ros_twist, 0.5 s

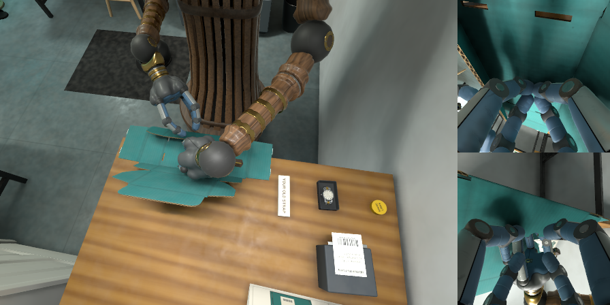R 549 14 870, 66 56 -50, -19 77 61, 44, tips 0 -31 179, 33 0 178, 0 32 179, -33 0 179. L 626 41 822, -30 -43 -85, 57 64 -52, 5, tips 0 10 177, 13 1 179, 0 -14 179, -15 0 180. Base. Camera 881 234 1531, -38 -10 -92, -17 98 -4

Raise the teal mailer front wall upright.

right_twist: {linear: {x: -0.131, y: -0.012, z: 0.020}, angular: {x: -0.11, y: 0.12, z: 0.00}}
right_gripper: {position: 0.053}
right_thumb: {thumb_x: 0.000, thumb_y: -0.002, thumb_z: 0.000}
right_index: {index_x: 0.000, index_y: 0.000, index_z: 0.000}
right_middle: {middle_x: 0.000, middle_y: 0.000, middle_z: 0.000}
right_ring: {ring_x: 0.000, ring_y: 0.000, ring_z: 0.000}
left_twist: {linear: {x: 0.000, y: 0.000, z: 0.000}, angular: {x: 0.00, y: 0.00, z: 0.00}}
left_gripper: {position: 0.038}
left_thumb: {thumb_x: 0.000, thumb_y: 0.000, thumb_z: 0.000}
left_index: {index_x: 0.000, index_y: -0.002, index_z: 0.000}
left_middle: {middle_x: 0.000, middle_y: 0.000, middle_z: 0.000}
left_ring: {ring_x: 0.000, ring_y: 0.000, ring_z: 0.000}
cmd_vel: {linear: {x: 0.000, y: 0.000}, angular: {z: 0.000}}
